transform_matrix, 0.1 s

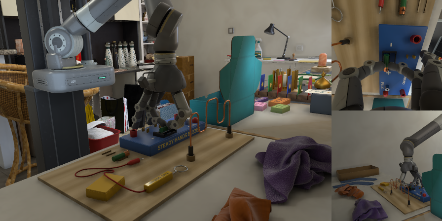R 629 7 860, 0 -1 -100, -100 -10 0, 6, tips 0 -17 158, 30 96 176, 0 12 160, -30 94 176. Base. Camera 1173 -512 1098, -70 67 -25, 69 72 -3
matrix: 0.097 -0.995 -0.003 0.629 -0.995 -0.097 -0.015 0.007 0.014 0.004 -1.000 0.860; gripper: 0.006; thumb: 0.000 -0.017 0.158; index: 0.030 0.096 0.176; middle: 0.000 0.012 0.160; ring: -0.030 0.094 0.176
base: 0.000 0.000 0.000

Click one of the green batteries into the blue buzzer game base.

matrix: 0.097 -0.994 -0.047 0.629 -0.995 -0.097 -0.016 0.007 0.011 0.048 -0.999 0.860; gripper: 0.000; thumb: 0.000 -0.009 0.154; middle: 0.000 0.001 0.154; ring: -0.030 0.095 0.176
